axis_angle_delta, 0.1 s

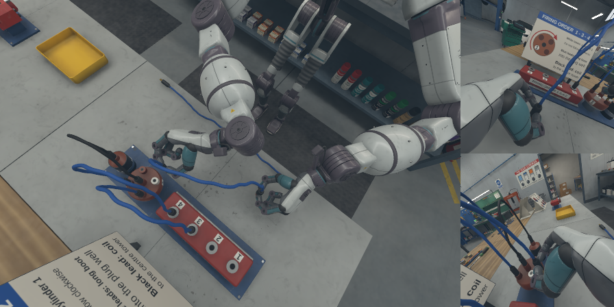R 966 22 145, 80 -8 -59, -9 -100 1, 3, tips 24 41 134, 27 73 135, 9 56 78. L 826 275 67, 34 -73 -60, -90 -44 3, 6, tips 24 -39 133, 27 -75 135, 9 -56 78. Base. Camera 994 231 719, -31 -16 -94, -64 77 8

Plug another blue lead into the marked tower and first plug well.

right position: 1.3 -0.3 -0.2; rotation: 1.00 0.00 -0.01 0.7; gripper: 0.0; thumb: 0.0 0.5 -0.2; index: 0.1 -0.6 -0.3; middle: 0.0 0.0 0.0
left position: 0.0 0.0 0.0; gripper: 0.0; thumb: 0.0 -0.5 -0.1; index: 0.1 0.6 -0.3; middle: 0.0 0.0 0.0
base: 0.0 0.0 0.0
